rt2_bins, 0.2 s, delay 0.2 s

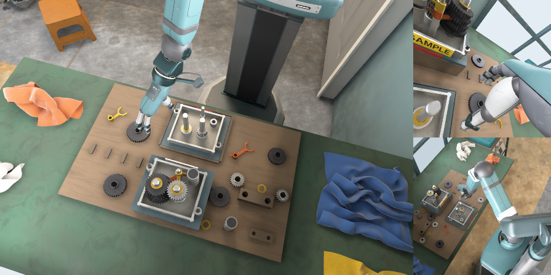R 560 -179 135, 0 1 -100, 93 -37 -1, 87, tips 15 -4 125, 24 98 126, 7 98 126. Base. Camera 864 81 858, -38 -13 -92, -38 93 3

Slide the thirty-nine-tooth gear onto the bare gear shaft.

0 134 108 115 128 128 122 23 128 128 128 128 128 128 128 128 128 128 128 128
